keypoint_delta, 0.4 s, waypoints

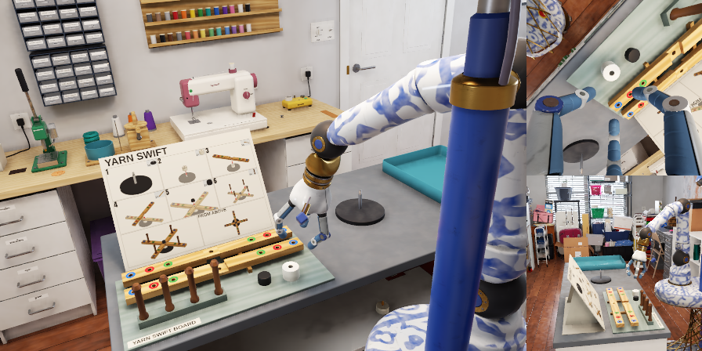R 43 518 804, -25 95 19, -62 -31 72, 60, tips 0 -39 146, 33 19 146, -33 19 146. Base. Camera 641, -3 42 91, 100 8 0

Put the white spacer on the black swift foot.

R475523472516502506485500486t500500500i501500500m499500500 B500500500
